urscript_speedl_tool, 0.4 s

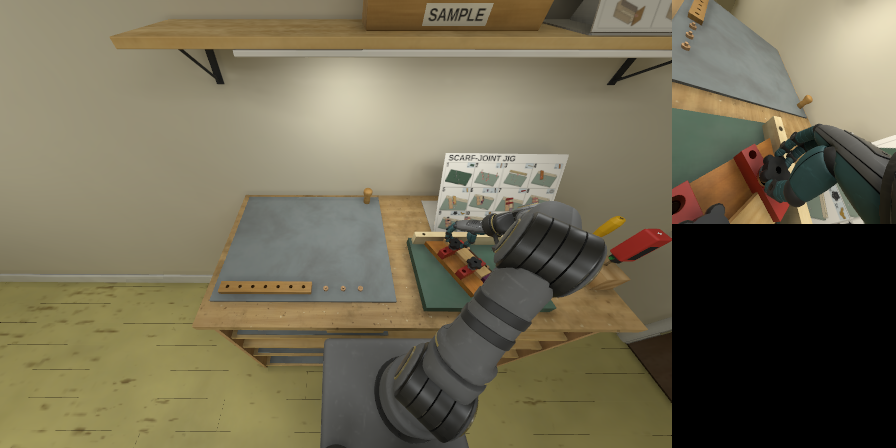R 385 578 431, 0 100 0, -66 0 75, 26, tips 12 21 104, 21 62 105, 5 57 105. Base. Head 0 49. Camera 1545, 0 75 66, 100 0 0

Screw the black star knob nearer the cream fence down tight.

speedl(in_tool([-0.002, 0.000, -0.001, 0.00, 0.00, 0.68]), a=5)
rq_move(223)
set_thumb([0.002, 0.003, -0.001])
set_index([0.000, -0.004, -0.002])
set_middle([0.001, -0.004, -0.001])
set_base([0.000, 0.000, 0.000])
set_head([0.00, 0.00])
